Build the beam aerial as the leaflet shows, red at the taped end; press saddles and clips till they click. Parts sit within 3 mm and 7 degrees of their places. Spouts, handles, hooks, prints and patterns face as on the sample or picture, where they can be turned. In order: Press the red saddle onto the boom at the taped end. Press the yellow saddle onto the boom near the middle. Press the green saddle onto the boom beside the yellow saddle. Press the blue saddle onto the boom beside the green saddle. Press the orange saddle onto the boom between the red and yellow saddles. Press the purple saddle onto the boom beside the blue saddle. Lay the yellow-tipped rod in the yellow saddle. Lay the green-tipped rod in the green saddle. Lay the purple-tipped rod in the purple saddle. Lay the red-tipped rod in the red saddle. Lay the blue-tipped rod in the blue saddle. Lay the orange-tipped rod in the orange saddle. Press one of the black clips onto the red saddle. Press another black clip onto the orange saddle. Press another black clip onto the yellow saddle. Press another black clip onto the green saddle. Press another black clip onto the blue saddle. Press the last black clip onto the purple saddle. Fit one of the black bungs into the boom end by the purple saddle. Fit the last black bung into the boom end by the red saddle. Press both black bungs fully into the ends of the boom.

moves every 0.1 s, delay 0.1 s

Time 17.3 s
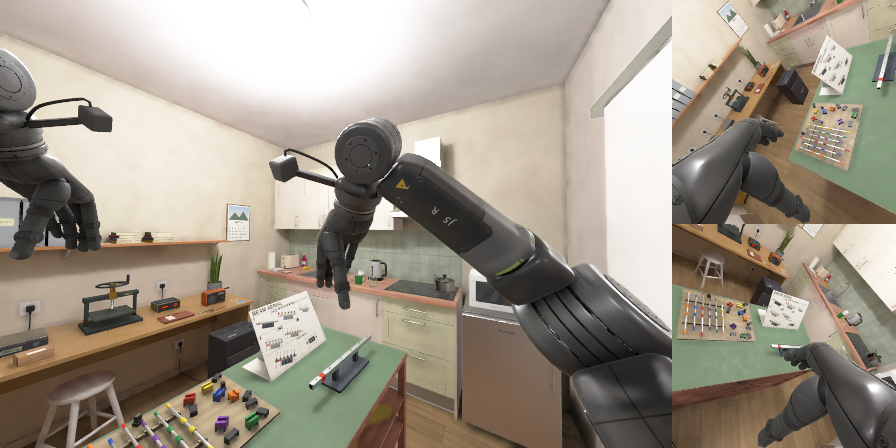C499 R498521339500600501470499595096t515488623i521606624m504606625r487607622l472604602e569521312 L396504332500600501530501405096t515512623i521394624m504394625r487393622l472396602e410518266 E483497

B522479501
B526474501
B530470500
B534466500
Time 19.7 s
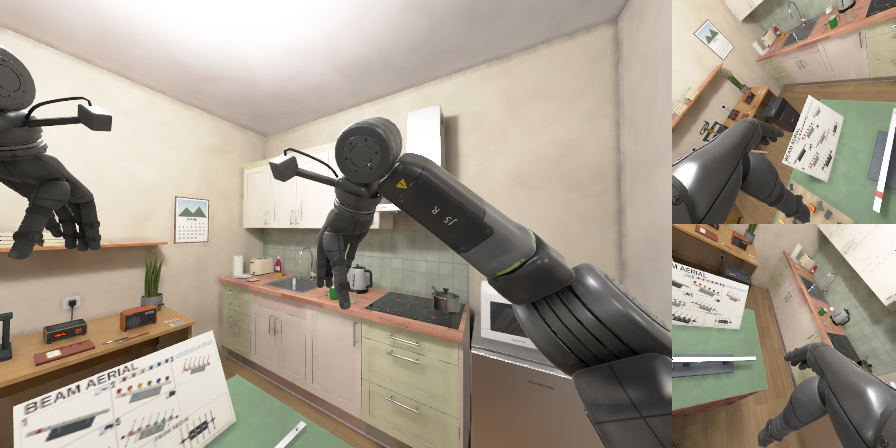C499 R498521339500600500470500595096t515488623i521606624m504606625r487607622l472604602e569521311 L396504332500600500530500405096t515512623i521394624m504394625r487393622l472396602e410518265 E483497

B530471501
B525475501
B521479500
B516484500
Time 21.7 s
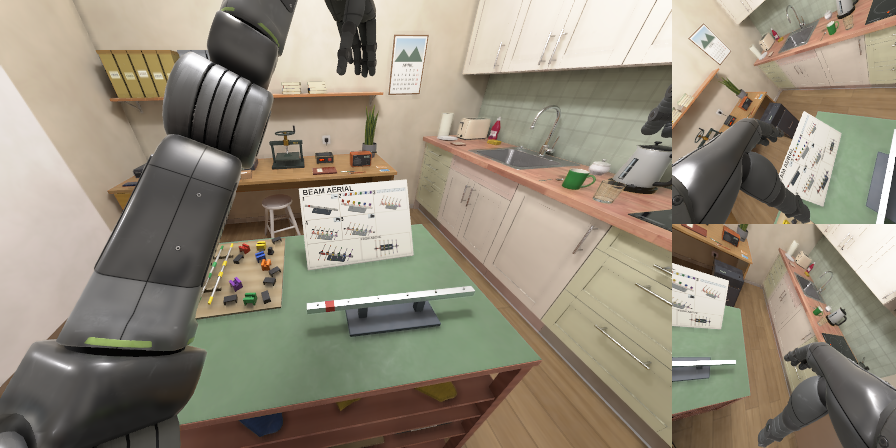C535 R589506299500600500556500583096t515488623i521606624m504606625r487607622l472604602e609505226 L521489376500600500443500418096t515512623i521394624m504394625r487393622l472396602e474502323 E535534

hold
hold
hold
hold
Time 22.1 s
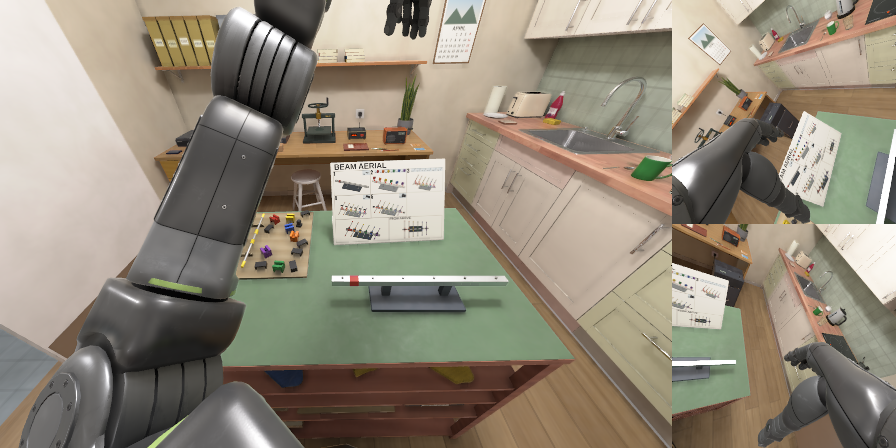C538 R593505295500600500561500579096t515488623i521606624m504606625r487607622l472604602e608504221 L529488375500600500439500421096t515512623i521394624m504394625r487393622l472396602e480501325 E538536

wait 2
Lr500503501
Li501500500m501500500r500525500l501510505
Li502500500m502500500r501555484l504540505
Li502500500r502558458l507562483
Lr502536448l506550456
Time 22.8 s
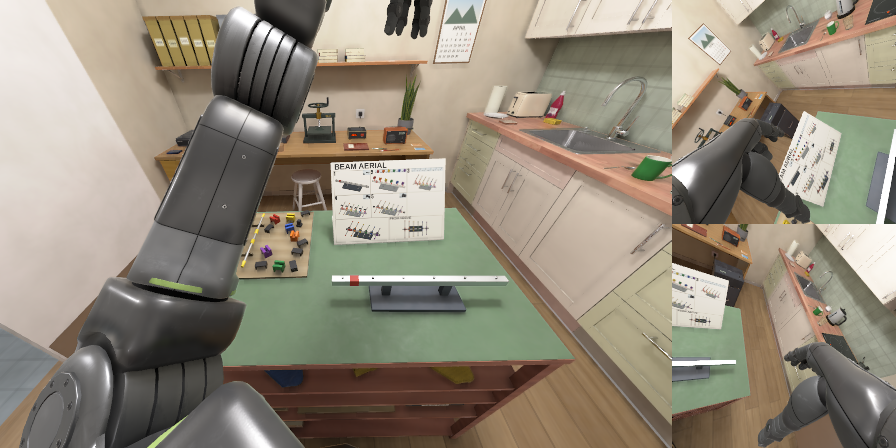C538 R593505295500600500561500579096t515488623i521606624m504606625r487607622l472604602e608504221 L529488375500600500439500421096t515512623i523395624m506394625r488449603l476440605e480501325 E538536

Lr501511463l503522457
Ll500501478
Ll500500494
L498500499t500497501i500506501m500503500l500499496
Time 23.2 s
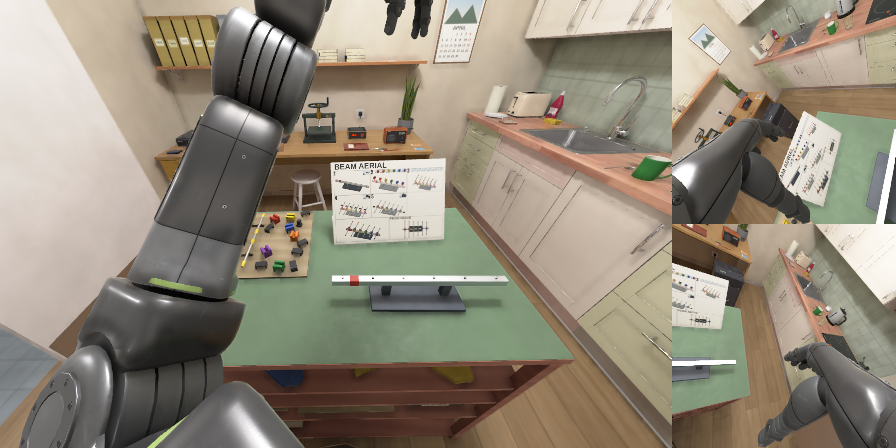C538 R593505295500600500561500579096t515488623i521606624m504606625r487607622l472604602e608504221 L529488375500600500439500421096t515512623i523394624m506394625r490460567l478461563e480501325 E538536

L494505502500498500500t500491501i500512501m500509500
L488513506500495500500t500488501i501514501m500512500
L481523511500491500500t500488500i501512500m500512500
L475530515500489500500t500489500i500511500m500512500
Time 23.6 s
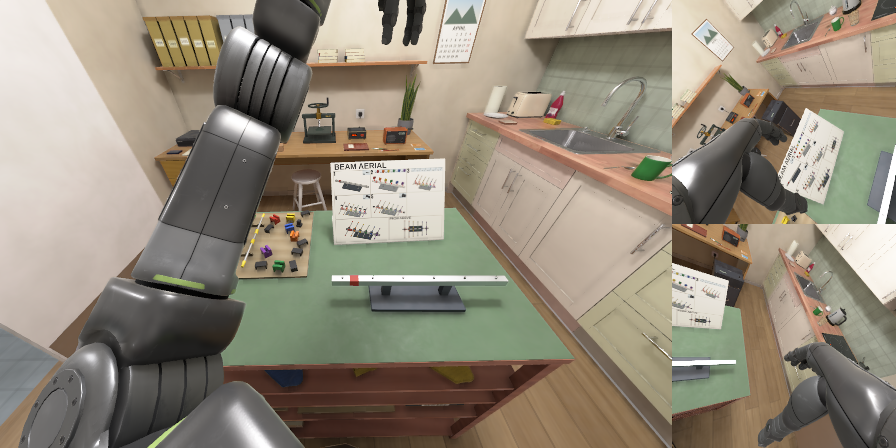C538 R593505295500600500561500579096t515488623i521606624m504606625r487607622l472604602e608504221 L525493377500600500444500417076t515500624i524410626m506406625r490460566l478461560e475508331 E538536

L469536518500487500500t500488500i500511500m500512500e469536527
L466540519500485500500t500486500i500510500m500512500e464536524
L465542519499484500500i500505500m500506500e458532518
L466541519499484500500t500497500i500503500m500505500e454525511
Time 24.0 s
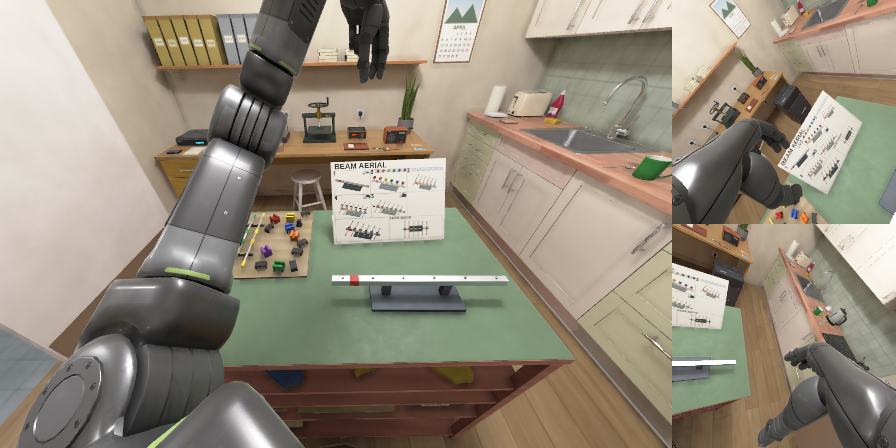C538 R593505295500600500561500579096t515488623i521606624m504606625r487607622l472604602e608504220 L513508385500600500461501408048t515485624i524422626m506420625r490460566l478461560e461522340 E538536

L465541520500484500500t500502500m500501500e452520506
L466541520500484500500t500493499i499506499m500505499r500499499l501500499e456520503
L466542520500485500500t500498500i500501500m500502500r501500500e463523502
L467542520500485500500t500492499i500503499m500504499r500500499
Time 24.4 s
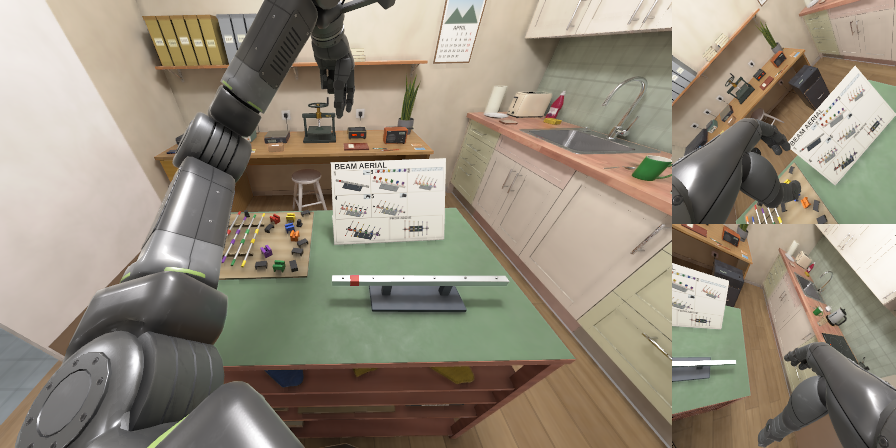C538 R593505295500600500561500579096t515488623i521606624m504606625r487607622l472604602e609504220 L499525393500600500482500402041t515481624i523426625m506424625r490460566l479461559e444531342 E538536

L466542520500484500500t500502500i500498500m501500500r500500501
L466541520500484500500t500502500i500498500
L466541519500484500500m500499501
L466541519500484500500
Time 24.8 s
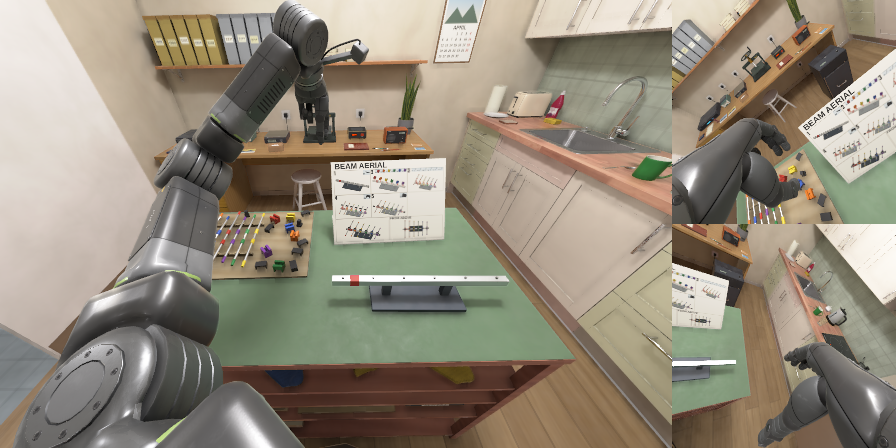C538 R593505295500600500561500579096t515488623i521606624m504606625r487607622l472604602e609504220 L484545403500600500507500400043t515482624i524424625m506424625r490460567l479461559e433540341 E538536

L466541519500484500500
L466541520500484500500
L466541520500485500500
L466542520500484500500e484511494
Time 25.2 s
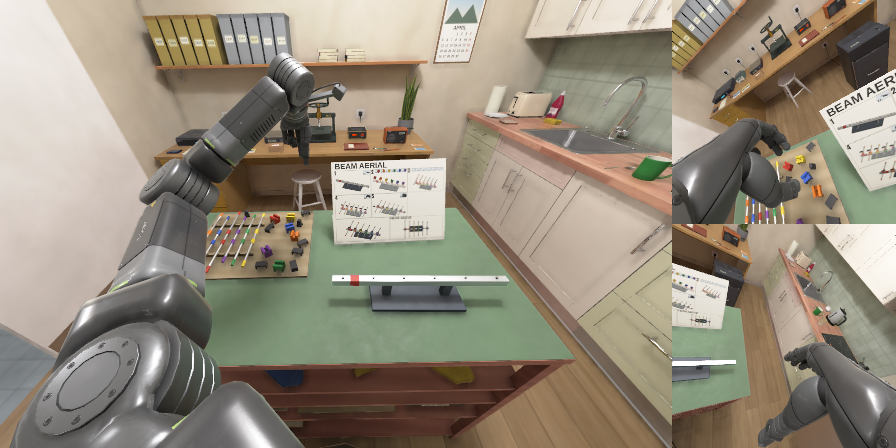C538 R593505295500600500561500579096t515488623i521606624m504606625r487607622l472604602e609504220 L472560410501600500525500403043t515482624i524424625m506424626r490460567l479461559e426548339 E538536

L466542520500484501500
L466541520500484501500r500500499
L466541519500485500500
L467541519501484500500
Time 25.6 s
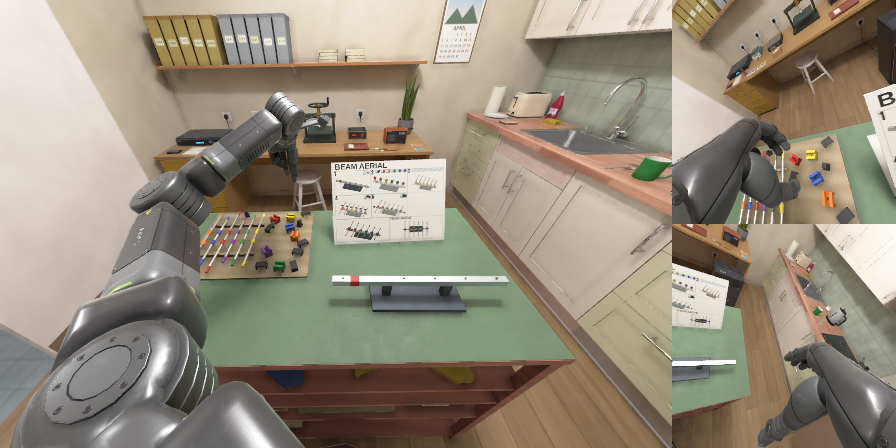C538 R593505295500600500561500579096t515488623i521606624m504606625r487607622l472604602e609504220 L457579420500600499548499412043t515482624i524424625m506424626r490460566l479461559e422552338 E538536

L467542519501484500500
L467542520501484500500
L468543519500484500500
L470543517500485501500
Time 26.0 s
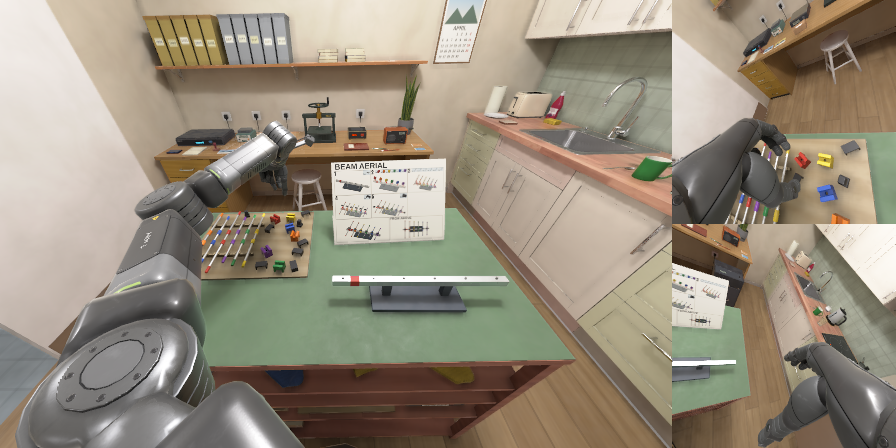C538 R593505295500600500561500579096t515488623i521606624m504606625r487607622l472604602e609504220 L444597428501600499566499425043t515482624i524424625m506424626r490460566l479461559e423557338 E538536

L474544515500485501500
L479541512501487500500
L486535507501489500500
L492526503501493500500
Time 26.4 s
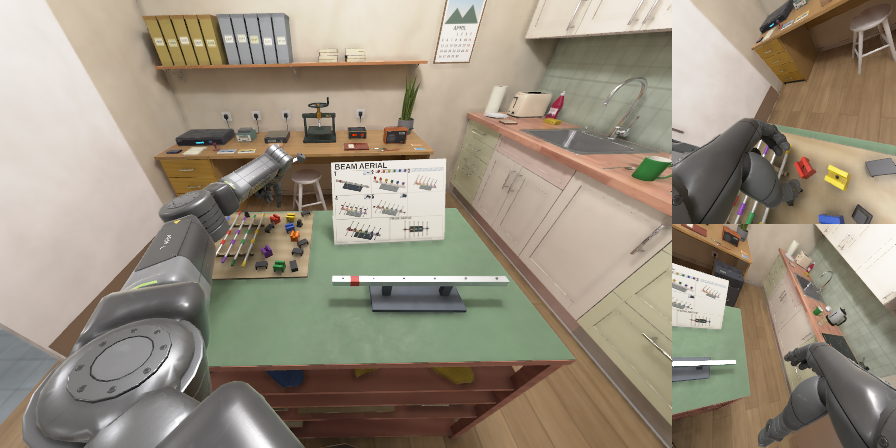C538 R593505295500600500561500579096t515488623i521606624m504606625r487607622l472604602e609504220 L436611432501600500577499436043t515482624i524424625m506424626r490460566l479461559e430562340 E538536

L497517501501496501500
L498510500
L500505499500500500500
hold
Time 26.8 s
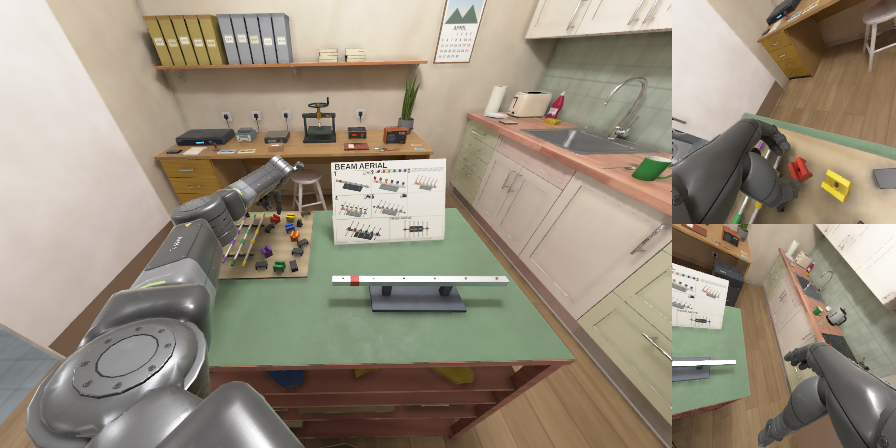C538 R593505295500600500561500579096t515488623i521606624m504606625r487607622l472604602e609504220 L435617433500600500579500439043t515482624i524424625m506424626r490460566l479461559e432565341 E538536

L501499499
hold
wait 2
L500498498
hold
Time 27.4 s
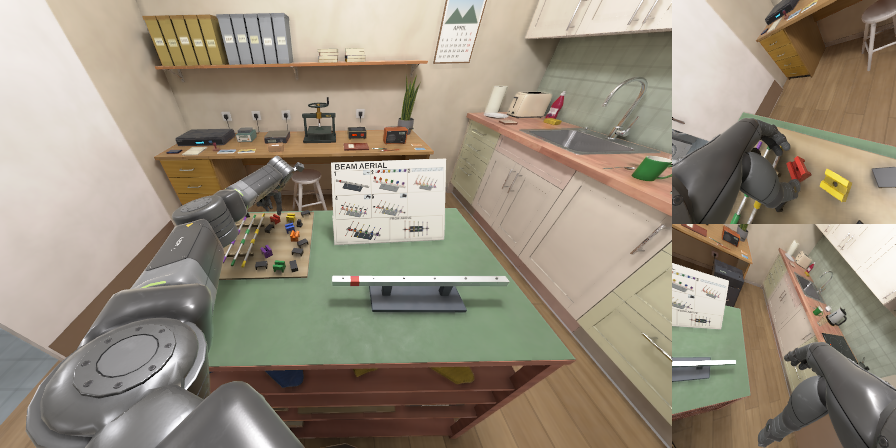C538 R593505295500600500561500579096t515488623i521606624m504606625r487607622l472604602e609504220 L435618433500600500579500438043t515482624i524424625m506424626r490460566l479461559e432565341 E538536

L499503498500499500500
L500511498500498500500
L500517498501497501500
L500517499
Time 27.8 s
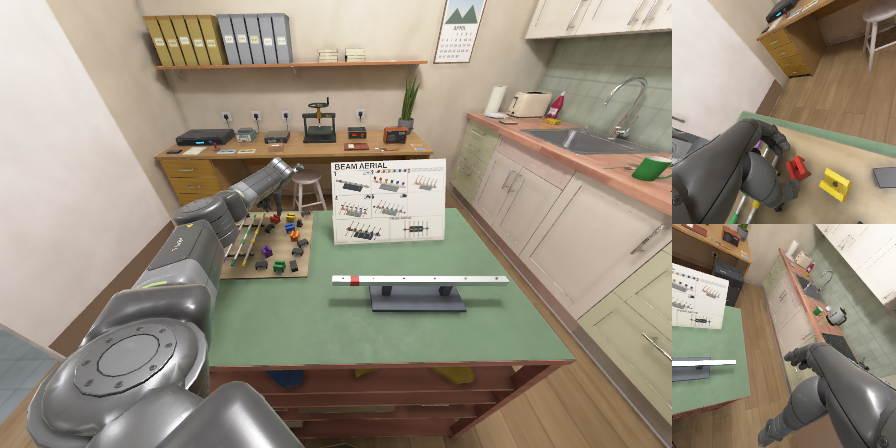C538 R593505295500600500561500579096t515488623i521606624m504606625r487607622l472604602e609504220 L435622433500600500580500440043t515482624i524424625m506424626r490460566l479461559e433566341 E538536

L500512499
Lm500501499
L500500498t500495500i500504500m500505499
L500499498m500505500
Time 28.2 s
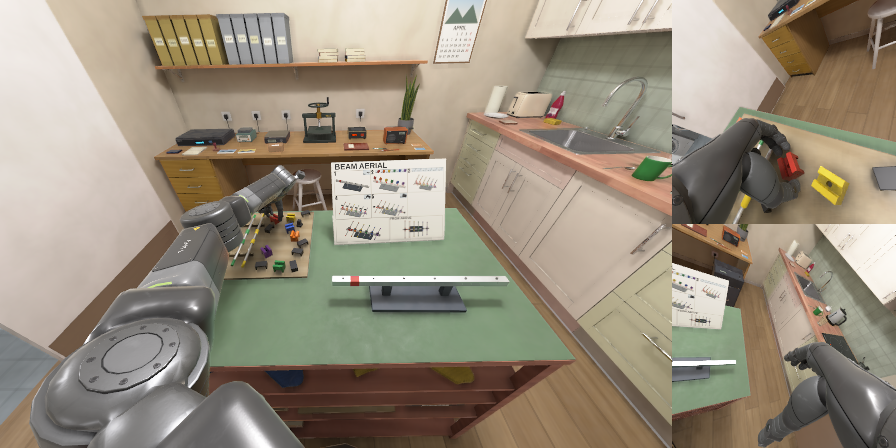C538 R593505295500600500561500579096t515488623i521606624m504606625r487607622l472604602e609504220 L435625433499600501581501441041t515481624i524425625m506426625r490460566l479461559e434568341 E538536

Li500504500
Lt500497500i500504500m500504500
Lt500497500i500504500m500505500
Lt500497500i500504500m500505500
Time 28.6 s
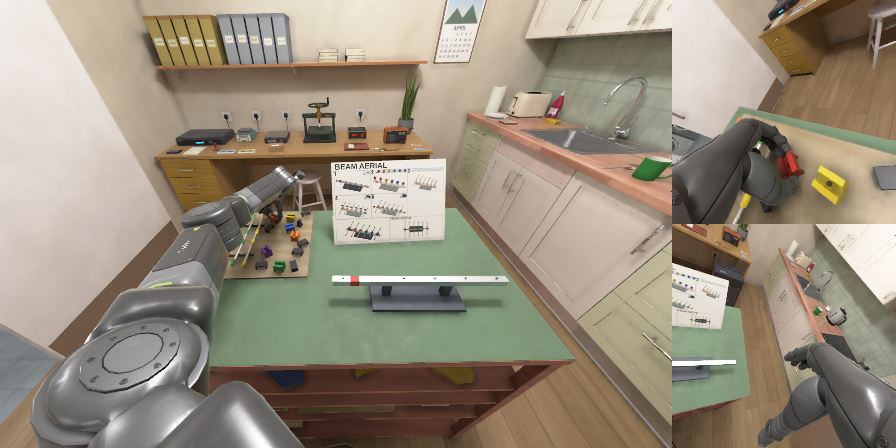C538 R593505295500600500561500579096t515488623i521606624m504606625r487607622l472604602e609504220 L435625433499600501581501441030t515477624i524431625m506432625r490460566l479461559e434568341 E538536

Lt500497500i500504500m500505500
Lt500501500i500504500m500499500
Li500502500m500499500
Lt500493499m500504499
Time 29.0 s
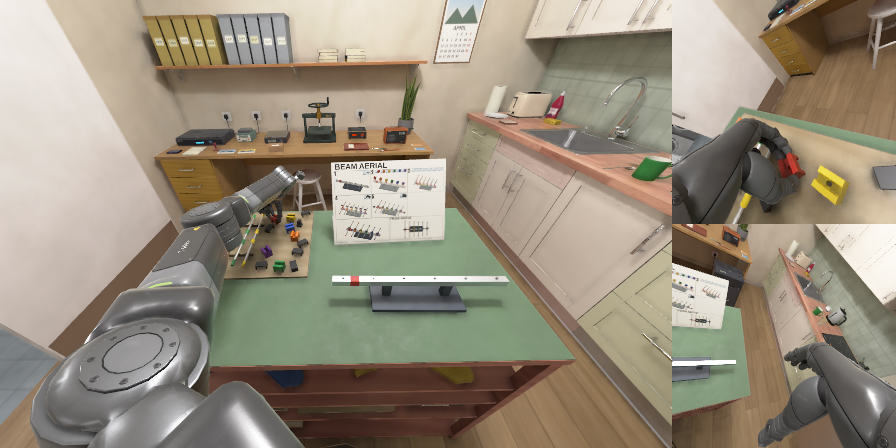C538 R593505295500600500561500579096t515488623i521606624m504606625r487607622l472604602e609504220 L435625433499600501581501441028t515477624i524434625m506433625r490460566l479461559e434568341 E538536

Lt501485497i499504499m500507498r500500497l500500498
Lt501484496i499505498m500507497
Li499506498m500507497r500500497l501500497
L501498498t501485496i499508498m500508497r500500497
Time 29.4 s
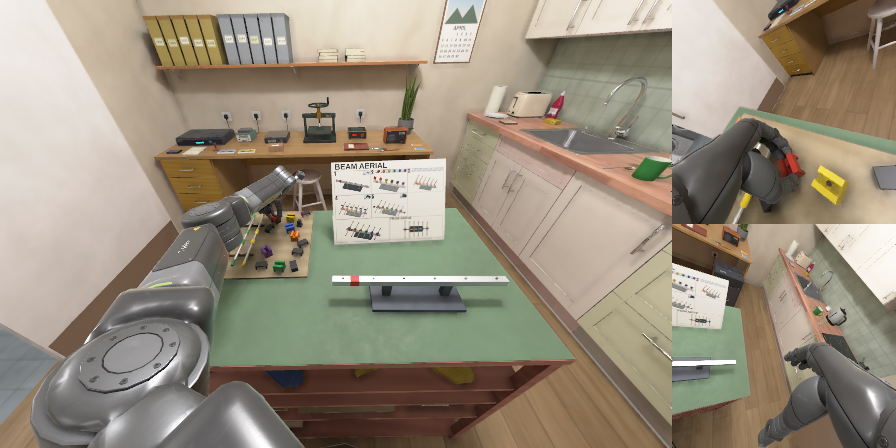C538 R593505295500600500561500579096t515488623i521606624m504606625r487607622l472604602e609504220 L435625433500600501581501441025t516474624i523434625m506435625r490460563l479461557e434568341 E538536

L501497497l501499498
Lm499509497r500500497l500500498
Lt501484496l500500498
Lr500499497l500500498
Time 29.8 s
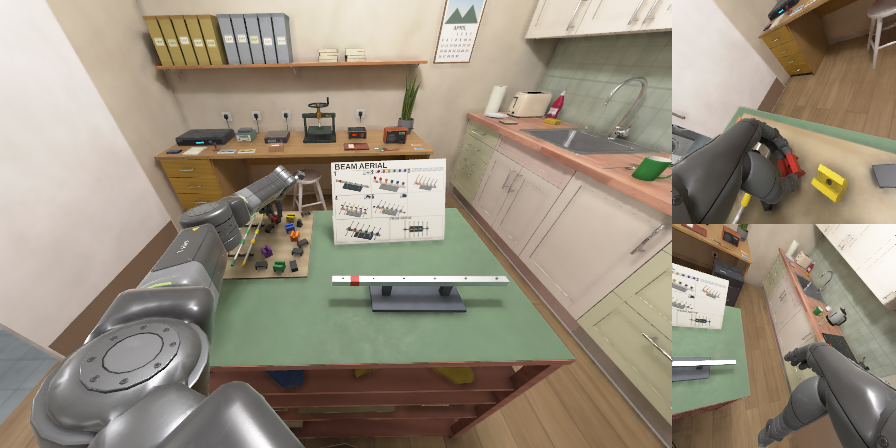C538 R593505295500600500561500579096t515488623i521606624m504606625r487607622l472604602e609504220 L435625432499600501581501441024t516474624i523434625m506435625r490460560l479460554e433568341 E538536

Ll500499498
L501497499t501483496r500499498l500499498
L501491499
L501482498r500499499l500499499
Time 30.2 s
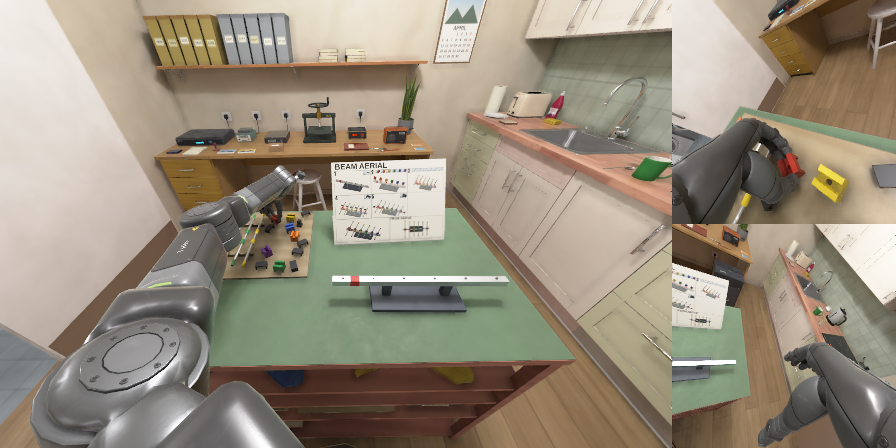C538 R593505295500600500561500579096t515488623i521606624m504606625r487607622l472604602e609504220 L436624432499600500581501441024t516474624i523434625m506435625r490459557l478459552e434568341 E538536

L502469495500502500500
L505458492500504500500
L511452484500508500500r499499499e474482492
L518453475500512500500e469482489
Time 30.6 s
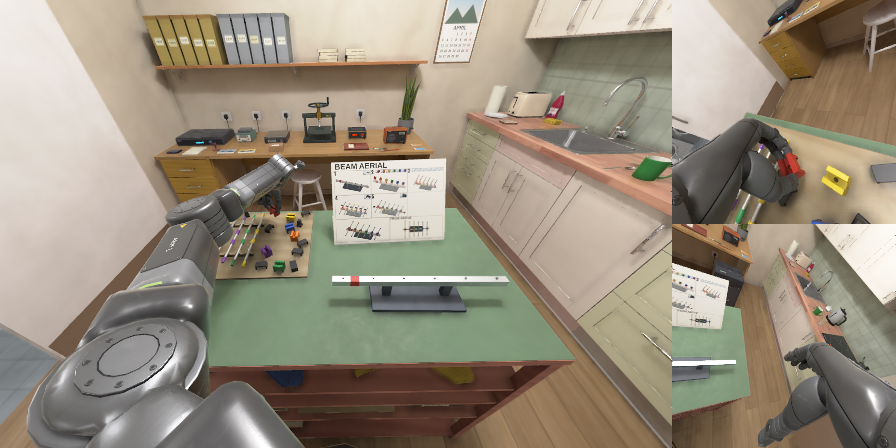C538 R593505295500600500561500579096t515488623i521606624m504606625r487607622l472604602e609504220 L439608428499600501576501435024t516474624i523434625m506435625r490458556l478458551e427562339 E538536

L525462464499515500500
L531472457499515499500
L536485453499515500500
L538493451500515500500
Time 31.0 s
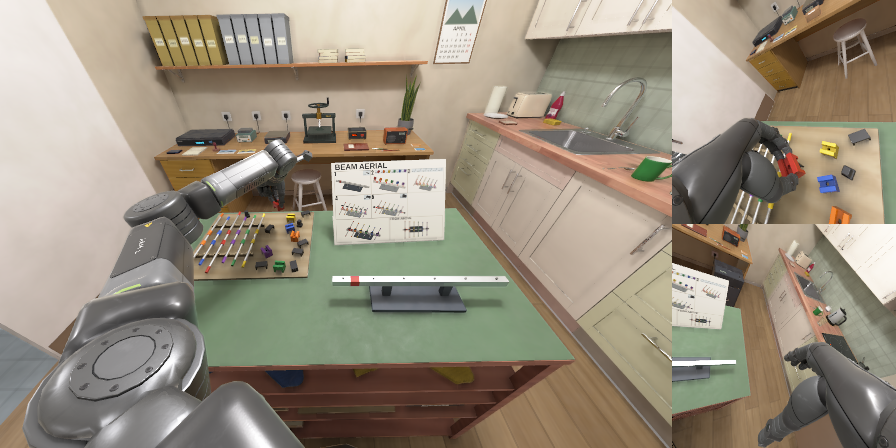C538 R593505295500600500561500579096t515488623i521606624m504606625r487607622l472604602e609505220 L449599415500600501563501423024t516474624i523434625m506435625r490458556l478458551e415559334 E538536

L538498451500516500500
L538500450499516499500
L537500450499515499500
L538500450499515500500
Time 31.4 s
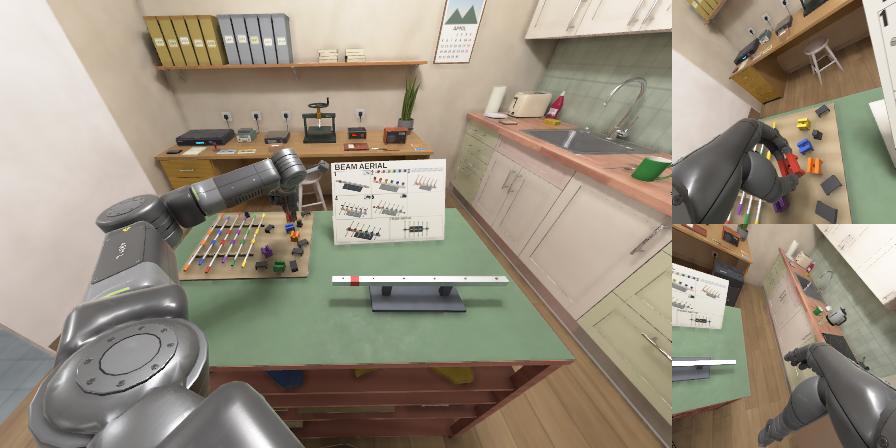C538 R593505295500600500561500579096t515488623i521606624m504606625r487607622l472604602e609505220 L464598396500600501546501411024t516474624i523434625m506435625r490458556l478458551e409558330 E538536

L538499451499515500500
L539500451499515500500e502498502
L538499451499515500500
L539499451499516500500
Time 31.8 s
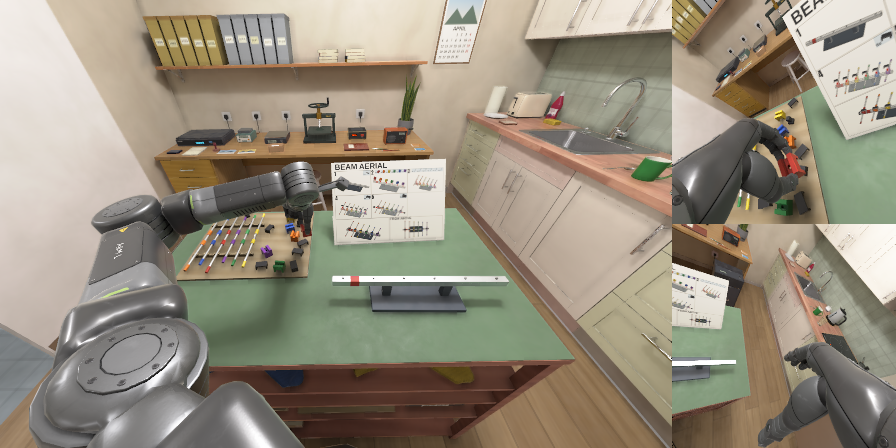C538 R593505295500600500561500579096t515488623i521606624m504606625r487607622l472604602e609505221 L480598375499600501524501403024t516474624i523434625m506435625r490458556l478458551e410557330 E538536

L538500451499516500500
L538501451499515499500
L536502453500514499500
L534505456500513500500t500483496r500499500
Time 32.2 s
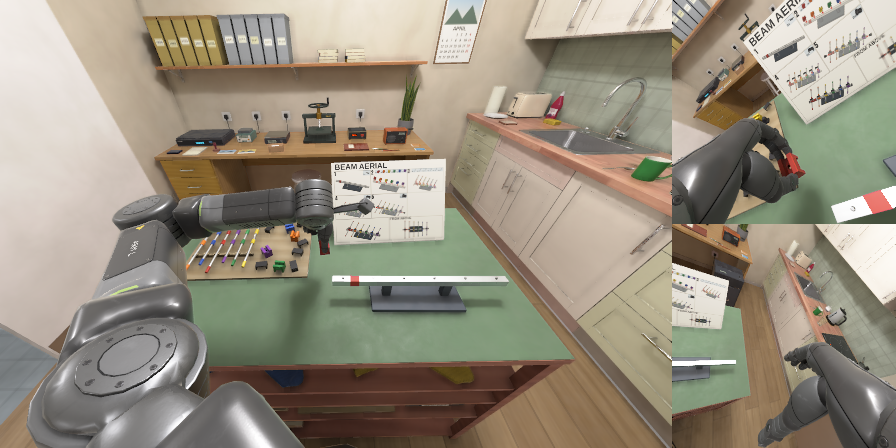C538 R593505295500600500561500579096t515488623i521606624m504606625r487607622l472604602e609504221 L493599359500600501506501400024t516474624i523434625m506435625r490458556l478458551e416560334 E538536

L527508465499511500500
L520510474499509500500e516507507
L512510484e510502505
L506508491e505502503
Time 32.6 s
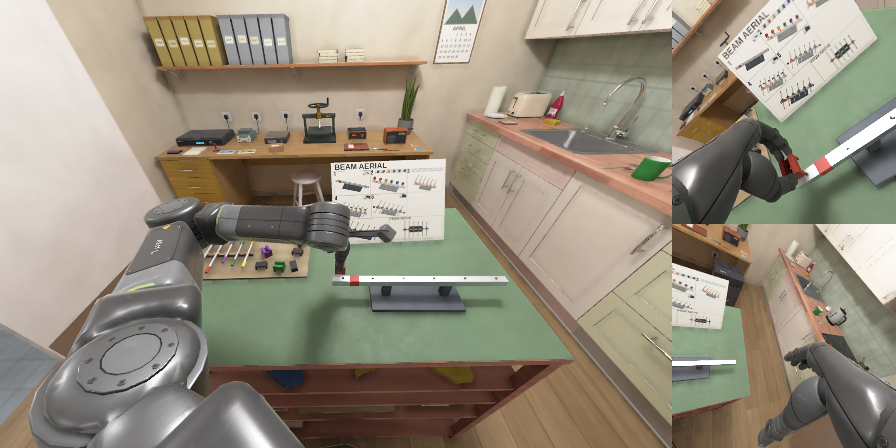C538 R593505295500600500561500579096t515488623i521606624m504606625r487607622l472604602e609504221 L502603348500600501494501400024t515474624i523435625m506435625r490457556l478458551e423563338 E538536

L502505496
L501502498
hold
hold
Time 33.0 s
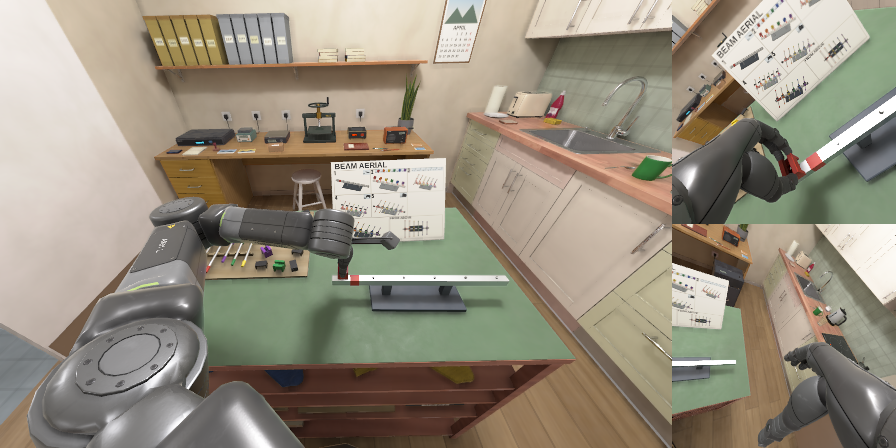C538 R593504295500600500561500579096t515488623i521606624m504606625r487607622l472604602e609504221 L502604347500600500494500400024t515474624i523435625m506435625r490457556l478458551e424564338 E538536

hold
hold
hold
L500500500
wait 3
